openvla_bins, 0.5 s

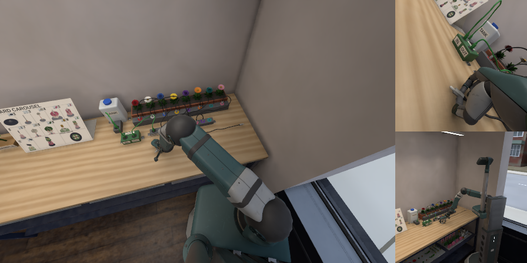R -266 124 987, -3 51 86, -73 -60 33, 3, tips 18 33 106, 18 58 108, 7 44 68. Base. Head 10 57. Camera 893, 0 -54 -84

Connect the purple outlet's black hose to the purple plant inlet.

127 126 130 103 116 216 2 128 128 128 128 128 128 128 128 128 128 128 128 128 128
